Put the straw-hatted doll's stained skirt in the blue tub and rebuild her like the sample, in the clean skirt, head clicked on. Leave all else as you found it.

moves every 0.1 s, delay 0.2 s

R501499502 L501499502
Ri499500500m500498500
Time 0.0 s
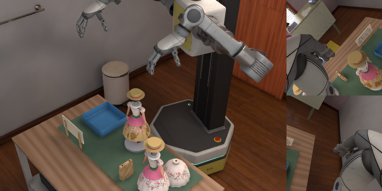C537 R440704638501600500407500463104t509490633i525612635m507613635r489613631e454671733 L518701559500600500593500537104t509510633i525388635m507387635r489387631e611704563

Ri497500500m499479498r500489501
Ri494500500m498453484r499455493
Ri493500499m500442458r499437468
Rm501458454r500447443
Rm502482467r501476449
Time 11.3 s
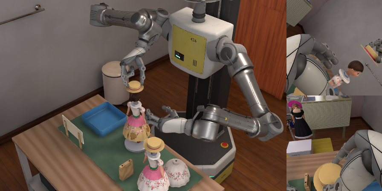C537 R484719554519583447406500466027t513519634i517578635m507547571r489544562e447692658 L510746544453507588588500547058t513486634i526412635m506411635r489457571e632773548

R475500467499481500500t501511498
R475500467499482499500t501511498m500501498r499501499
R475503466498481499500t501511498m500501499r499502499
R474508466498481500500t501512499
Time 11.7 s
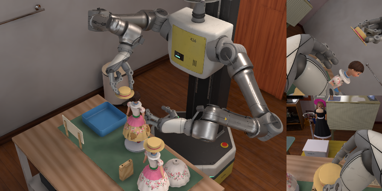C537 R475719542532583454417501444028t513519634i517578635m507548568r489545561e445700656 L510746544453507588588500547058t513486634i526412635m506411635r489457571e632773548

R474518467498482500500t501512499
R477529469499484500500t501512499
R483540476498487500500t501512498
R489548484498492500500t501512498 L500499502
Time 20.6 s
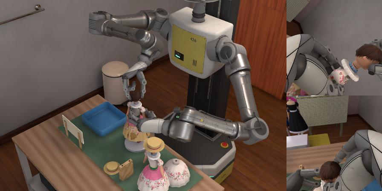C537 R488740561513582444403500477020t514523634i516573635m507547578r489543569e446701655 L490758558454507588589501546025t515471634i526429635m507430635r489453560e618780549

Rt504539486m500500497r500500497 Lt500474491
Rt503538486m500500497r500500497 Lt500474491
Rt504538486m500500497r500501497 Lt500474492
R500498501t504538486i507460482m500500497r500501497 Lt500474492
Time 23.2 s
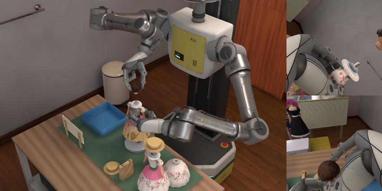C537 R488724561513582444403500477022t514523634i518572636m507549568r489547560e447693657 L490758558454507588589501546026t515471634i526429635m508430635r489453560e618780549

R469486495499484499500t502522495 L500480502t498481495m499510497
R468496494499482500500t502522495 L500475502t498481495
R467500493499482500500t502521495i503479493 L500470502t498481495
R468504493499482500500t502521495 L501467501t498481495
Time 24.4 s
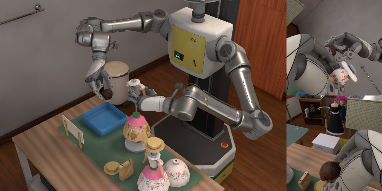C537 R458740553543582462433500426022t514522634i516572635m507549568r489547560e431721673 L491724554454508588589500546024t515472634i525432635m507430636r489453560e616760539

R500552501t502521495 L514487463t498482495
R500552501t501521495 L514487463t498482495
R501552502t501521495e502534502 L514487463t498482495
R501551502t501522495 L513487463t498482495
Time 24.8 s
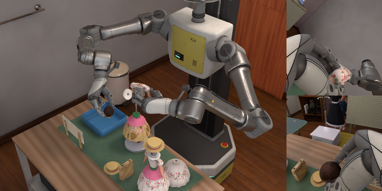C537 R458763553543582462433500426022t514522634i516572635m507549568r489547560e431733675 L497718537454507588589500546024t515472634i525432634m507430636r489453560e614758538

R500551502t501522495 L513487463t497482495
R499549501t501521495 L513487464t497482495
R500546501t501521495 L513486464t497482495
R500540502t501521495 L514486464t497482495
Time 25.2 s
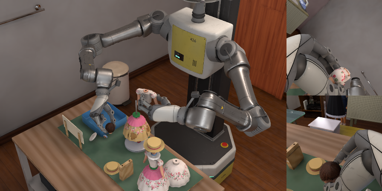C537 R458786553543582462432501426022t514522634i516572635m507549568r489547560e432746676 L503713520454507589589500546024t515472634i525432634m507430636r489453560e610753536

R500530502t501522495 L514487464t497482495
R501519502t501522495 L513487465t497482495
R500512501t501521495 L511487468t497482495
R500506501t501521495 L509489475t497482495
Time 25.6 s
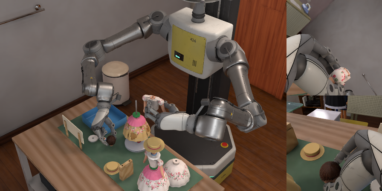C537 R458800553543582462433501426022t514522634i516572635m507549568r489547560e434754677 L508708505454507589589501546024t515472634i525432634m507430636r489453560e603743534

R500502502t501521495 L506493484t497482495
Rt501521495 L503496493t497482495
Rt501521495 L501497499t497482495
Rt501521495 Lt497482495
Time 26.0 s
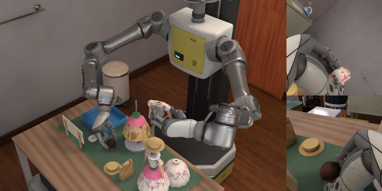C537 R458802553542582461432500426022t514522634i516572635m507549568r489547560e434755677 L512705495454507589589501546024t515472634i525432634m507430636r489453560e598736533

Rt501521495 L500499502t497482495
Rt501521495 Lt497482494m499511495
Rt501521495 Lt497482494
Rt501521495 Lt497482495
Rt501521495 L500499503t497482495
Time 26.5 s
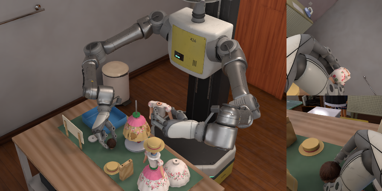C537 R458802553542582461432500426022t514522634i516572635m507549568r489547560e434755677 L512705494454507588589501546024t515472634i525432634m507430635r489453560e598735533

Rt501521495 Lt497482495
Rt501521495 Lt497482495i499505499
Rt500521495 Lt497482495
Rt500521495 Lt497482495
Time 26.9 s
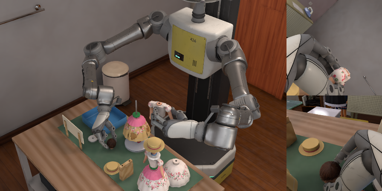C537 R458802553542582461432500426022t514522634i516572635m507549568r489547560e434755677 L512705495454507588589501546024t515472634i525432634m507430635r489453560e598736533

Rt500521495 Lt497482495
R500500501t500512498i502489497 Lt497482495
Rt500501500i500499500 Lt497482495
R500501501t500499500i500501500 Lt496482495
Lt496482495
Rt500499500i500501500 Lt496482495
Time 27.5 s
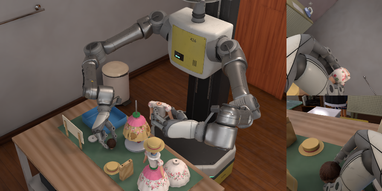C537 R458802553542582462432500426025t514520634i516574636m507549568r489547560e434755677 L512705495454507588589501546024t515472634i525432635m507430635r489453560e598736533

Ri500501500 Lt496482495
Rt499496500i500504500 L500498503t496482495
Rt499494500i500510500m500499505r500498505 Lt496482495
R500496502t499492500i500512500m500499506 Lt496482495
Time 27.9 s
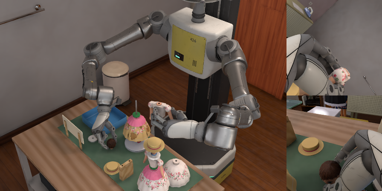C537 R458803553542582462432501426028t513518634i516577636m507549568r489547560e434755677 L512705495454507588589501546024t515472634i525432635m507430635r489453560e598736533

R498492504t499495500m500500506r500499506 Lt496482495
R494484507t500499500m500500507r500499506 Lt496482495
R492473508t500502500m500500506r500499505 Lt496482495
R494462507m500499505r500498504 Lt496482495
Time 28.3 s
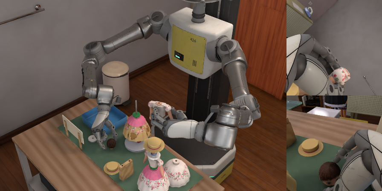C537 R456798555542582461432500427038t512513634i516587636m507548577r489545568e433753678 L512705495454507588589500546024t515472634i525432635m507430635r489453560e598736533

R497453504r500499502 Lt496482495
R502448503500501500500 Lt496482495
R509447505500504500500 Lt495482495
R518453507500508500500 Lt495482495
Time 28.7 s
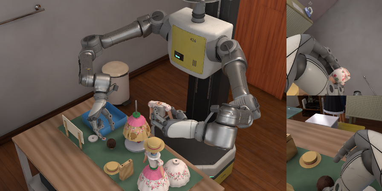C537 R456778556542582461431500428036t513514634i516587636m507547580r489543571e430743680 L512705495454507588589501546024t515472634i525432635m507430635r489453560e598736533

R526462510500514500500 Lt495482495
R533472512500517500500e505483484 Lt495482495
R536481513500518500500 Lt495482495
R535486513500518500500 Lt495482495
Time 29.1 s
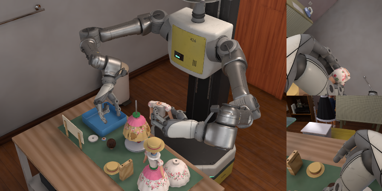C537 R468763560533582452417500444036t513514634i516587636m507547580r489543571e430732676 L512705495454507588589501546024t515472634i525432635m507430635r489453560e598736533

R536488512500518500500 Lt495482495
R535491511501518501500 Lt495482495
R534494509501517501500 Lt495482495
R528501504501514500500 Lt495482495
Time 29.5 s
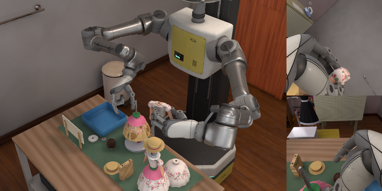C537 R482758565518582445405500468036t513514634i516587636m507547580r489543571e436726664 L512705495454507588589501546024t515472634i525432635m507430635r489453560e598736533

R517511495 Lt495482495
R508516490500502500500 Lt495482495m500511495
R503515492 Lt495482495
R502509496 Lt494482495
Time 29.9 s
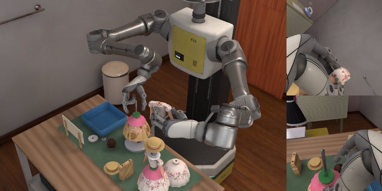C537 R488762562513582444403500477036t513514634i516587636m507547580r489543571e443726654 L512705495454507588589500546024t515472634i525432635m507430635r489453560e598736533

R501503499 Lt494482495
Lt494482495
Lt494482495
Lt494482495
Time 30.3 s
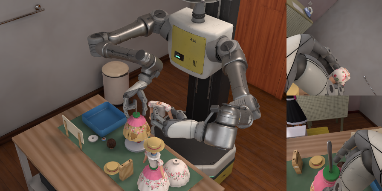C537 R489765561513582444403500477036t513514634i516587636m507547580r489543571e443728653 L512705495454507588589500546024t515472634i525432635m507430635r489453560e598736533

Rt500501500i500497500 Lt494482495
R501500502t501504500i501493500 Lt494482495
Rt501508500i500490500 Lt494482495
Rt501509500i500489500 Lt494482495
Rt502509500i500489500 Lt494482495
Rt501509500i500489500 Lt494482495
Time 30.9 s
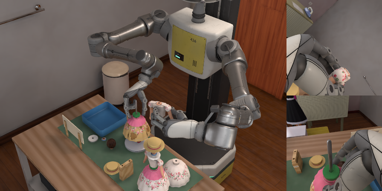C537 R489765561513582444403500477023t514522634i516576636m507547580r489543571e443728653 L512705495454507588589501546024t515472634i525432635m507430635r489453560e598736533

Rt501509500i500494500 Lt494482495
Rt500501500i501495499 Lt494482495
Rt500507498i502489497m500500498r500500498 Lt494482495
Rt501513496i503482494m500500496r500500497 Lt494482495
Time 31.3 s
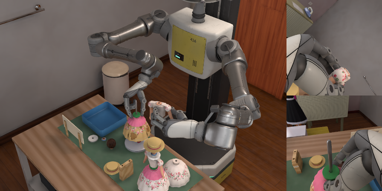C537 R489765561513582444403500477017t514526635i516573637m507547580r489543571e443728653 L512705495454507588589501546024t515472634i525432635m507430635r489453560e598736533

Rt501516495i502481494r500500497 Lt494482495
Rt501518495i502480494m500500497r500500497 Lt494482495
R501497502t502518495m500500497r500500497 Lt494482495
R501492502t501518496i503481494m500500497r500500497 Lt494482495
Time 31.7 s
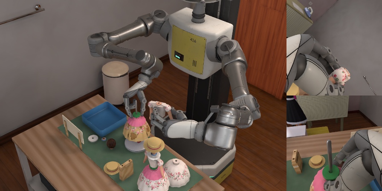C537 R489765561513582444403500477016t515526634i516571636m507547576r489543567e443728653 L512705495454507588589500546024t515472634i525432635m507430635r489453560e598736533

R500485502t501517496i503480494m500500497r500501497 Lt494482495
R500476501t501517496m500500497r500501497 Lt494482495
R500468501t501517496m500500497r500501497 Lt494482495
R500461502t501518496m500500497e503481498 Lt494482495
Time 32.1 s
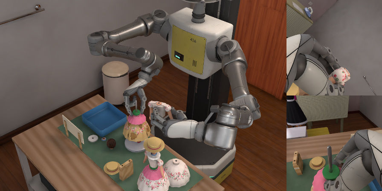C537 R489759561513582444403500477016t515526634i516571636m507547572r489544564e444724653 L512705495454507588589500546024t515472634i525432635m507430635r489453560e598736533

R500457502t501518496m500501497r500501498e503480498 Lt494482495e499496500
R501456501t501518496e504478498 Lt494482495
R505460499500501500500t501518496r500502499e508473495 Lt494482495
R514468493500503500500t501518496m500501499e516467489 Lt494482495
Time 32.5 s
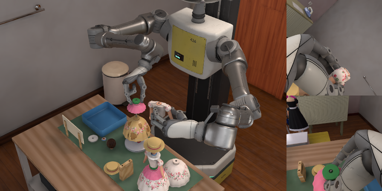C537 R489739561513582444403500477017t514526634i516570636m507548568r489546561e445714652 L512705495454507588589500546024t515472634i525432635m507430635r489453560e599735533

R524483485500504500500t501518495e525475479 Lt494482495
R534502479500505500500t501519495e534481471 Lt494482495
R538516476499506500500t501519495i503482494e540491466 Lt494482495
R539521476499506501500t501518495e542496467 Lt494482495
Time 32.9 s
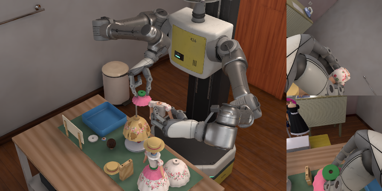C537 R499734554510582444401501483018t514526634i516570636m507549568r489547560e455702644 L512705495454507588589500546024t515472634i525432635m507430635r489453560e599735533

R537526478500506500500t501518495e543497470 Lt494482495
R533531481500506500500t501518496e541498475 Lt494482495
R527537485499504500500t501519496e534507479 Lt494482495
R519543490499503500500t501519496 Lt494482495i500505499
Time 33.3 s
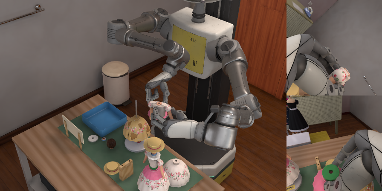C537 R514746544504582443400500492018t514525634i516570636m507549568r489547560e474700631 L512705495454507588589501546024t515472634i525432635m507430635r489453560e599735533

R511547494t501519496 Lt494482495
R506550498t501519496 Lt494482495
R502550500t501519496 Lt494482495
R500550502t501519496 Lt494482495
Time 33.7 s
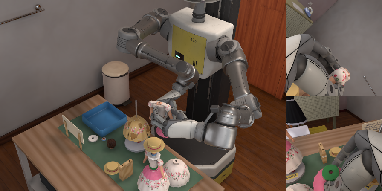C537 R520770540503582443400500495018t514525634i516569635m507549568r489547560e481710625 L512705495454507588589500546024t515472634i526432635m507430635r489453560e599735533

R501549502t501519495 Lt494482495
R500546502t501519495e504533496 Lt494482495
R500540502t501519495 Lt494482495
R499530502t501519496 Lt494482495
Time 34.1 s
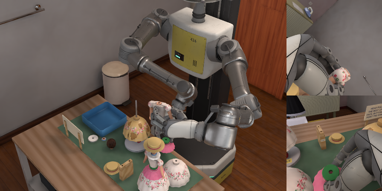C537 R520792540503582443400500495018t514525634i516569635m507549568r489547560e483723623 L512705495454507588589501546024t515472634i526432635m508430635r489453560e599735533

R501519502t501519496 Lt494482495
R501512502t501519496 Lt494482495
R500506501t501519495 Lt494482495m499512495
R499502501t501519495 Lt494482495
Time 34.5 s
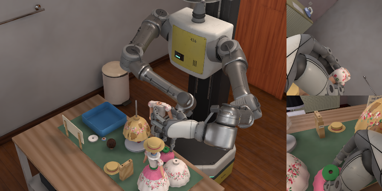C537 R521800540503582443400500495018t514525634i516569635m507549568r489547560e484730622 L512705495454507588589501546024t515472634i526432635m508430635r489453560e599735533

Rt501519495 Lt494482495
Rt501519495 Lt494482495
Rt501519496 Lt494482495
Rt500511498i501490498 Lt494482495
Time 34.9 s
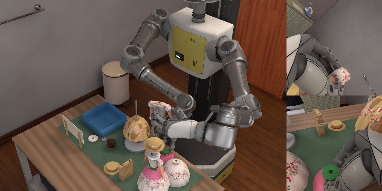C537 R520800540503582443400500495018t514525634i516569635m507549568r489547560e484730622 L512705495454507588589501546024t515472634i526432635m507430635r489453560e599735533

R500500501t500501500i500499500 Lt494482495
Rt500499500i500501500 Lt494482495
Lt494482495
Rt500499500i500500499 Lt494482495
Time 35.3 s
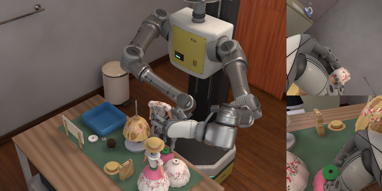C537 R520801540503582443400500495020t514524634i516571636m507549568r489547560e484730622 L512705495454507588589501546024t515472634i526432635m507430635r489453560e599735533

Rt500499500i500501500 Lt494482495
R500497503t499496500i500504500 Lt494482495
R500493506t499493500i500511500m500499505r500498505 Lt494482495
R500483509m500498508 Lt494482495
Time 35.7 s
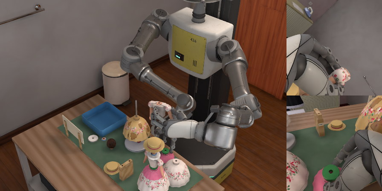C537 R520800540503582443400500495023t514522634i516573636m507549568r489547560e484730622 L512705495454507588589500546024t515472634i526432635m507430635r489453560e599735533

R499471511t499497500m499499509r500499506 Lt495482495
R499460510t500501500m499500506r500499506 Lt495482495
R500451506m500500504r500499505 Lt495482495
R500446502m500500503e495474504 Lt495482495
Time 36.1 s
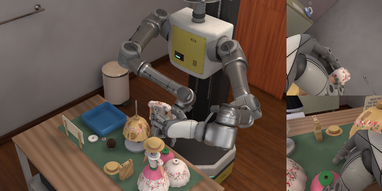C537 R520786544503582443400500495032t513517634i516583635m506547578r489544569e480722624 L512705495454507588589501546024t515472634i526432635m507430635r489453560e599735533

R500445501r500499502e497474504 Lt495482495
R500445501 Lt495482495
R500445501 Lt495482495
R499445501e503464507 Lt495482495
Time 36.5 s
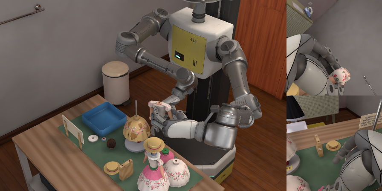C537 R520766544503582443400500495031t513518634i516583635m507547580r489543571e479709626 L512705495454507588589500546024t515472634i526432635m507430635r489453560e599735533

R498445502e505459509 Lt495482495
R494446506 Lt495482495
R485450512500498500500 Lt495482495
R474460518500496500500 Lt495482495
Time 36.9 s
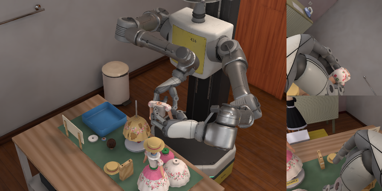C537 R518739546503582443400500495031t513518634i516583635m507547580r489543571e479692631 L512705495454507588589501546024t515472634i526432635m507430635r489453560e599735533

R464473525500494500500 Lt495482495
R458486529500493500500 Lt495482495
R455495531500493500500 Lt495482495
R457507530500494500500 Lt495482495
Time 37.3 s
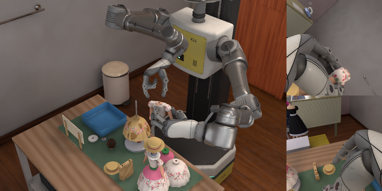C537 R502729556508582443401500485031t513518634i516583635m507547580r489543571e463685644 L512705495454507588589500546024t515472634i526432635m507430635r489453560e599735533

R463522526500494500500 Lt495482495
R473535519501496500500 Lt495482495
R485545511501498500500 Lt495482495
R495550504 Lt495482495
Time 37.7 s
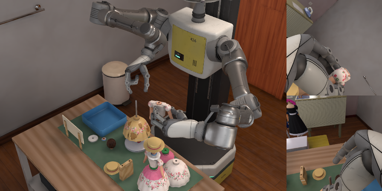C537 R489738566512582444402500478031t513518634i516583635m507547580r489543571e446691659 L512705495454507588589500546024t515472634i526432635m507430635r489453560e599735533

R500550500 Lt495482495i499505498
R502544496 Lt495482495
R502532491 Lt495482495
R503521490 Lt495482496
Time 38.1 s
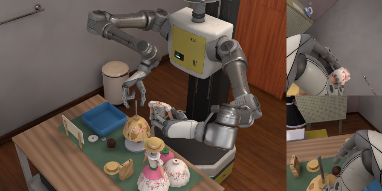C537 R488760565513582444403500478031t513518634i516583635m507547580r489543571e444703656 L512705495454507588589500546024t515472634i526432635m507430635r489453560e599735533

R503514492 Lt495482496
R502508495 Lt495482495
Lt495482495
Lt495482495
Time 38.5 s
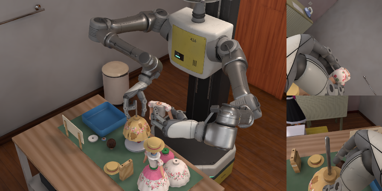C537 R489767561513582444402500478031t513518634i516583635m507547580r489543571e446708652 L512705495454507588589501546024t515472634i526432635m507430635r489453560e599735533

Lt495482495
Lt495482495
Rt500503500i500497500 Lt495482495
R500500501t501507500i500493500 Lt495482495
Rt502510500i500490500 Lt495482495
Rt502511500i500489500 Lt495482495
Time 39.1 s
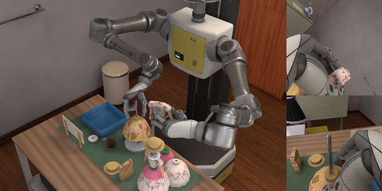C537 R489767561513582444403500478024t514522635i516579636m507547580r489543571e446708652 L512705495454507588589501546024t515472634i526432635m507430635r489453560e599735533

Rt502511500i501489500 Lt495482495
Rt500502499i500497499 Lt495482495
Rt500508498i501492498m500500498r500501498 Lt495482495
Rt501515495i502485495m500500496r500500497 Lt495482495
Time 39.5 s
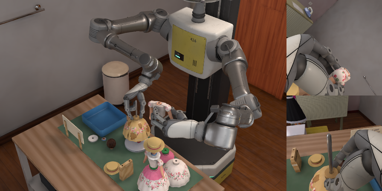C537 R489767561513582444403500478013t515530634i517570635m507547580r489543571e446708652 L512705495454507588589501546024t515472634i526432635m507430635r489453560e599735533

Rt502519494i503482494r500500497 Lt495482495
Rt502519494m500500497r500500497 Lt495482495
Rt502519494i503482494m500500497r500500497 Lt495482495
Rt501519494m500500497r500500497 Lt495482495
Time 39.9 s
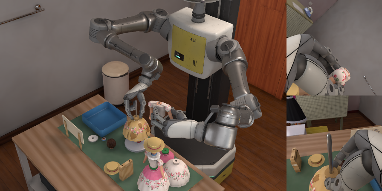C537 R489767561513582444403500478010t515532634i517569635m507547576r489544567e446708652 L512705495454507588589501546024t515472634i526432635m507430635r489453560e599735533

R500496502t502519494m500500497r500500497 Lt495482495i499504499
R500492502t502519494m500500497r500501497 Lt495482495
R500484501t502519494m500500497r500501497 Lt495482495
R500475501t502519494m500500497r500501497 Lt495482495i499505499
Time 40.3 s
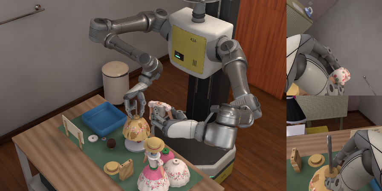C537 R489765561512582444403500478010t516532634i518569635m507548572r489544564e446707652 L512705495454507588589501546024t515472634i526432635m507430635r489453560e599735533

R500465502t502519494m500500497r500501498 Lt495482495
R500459502t502519494m500501498 Lt495482495
R500455501t502519494m500501498r500502499 Lt495482495
R500454501t502519494 Lt494482494m499512494
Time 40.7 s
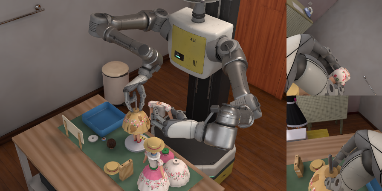C537 R489752561513582444403500478010t516532634i518569635m507548568r489545561e447699654 L512705495454507588589501546024t515472634i525432635m507430635r489453560e599735533

R500454501t502519494e503483506 Lt494482494
R499454501t502519494 Lt494482495
R499454502t502519494 Lt494482495
R499454503 Lt494482495
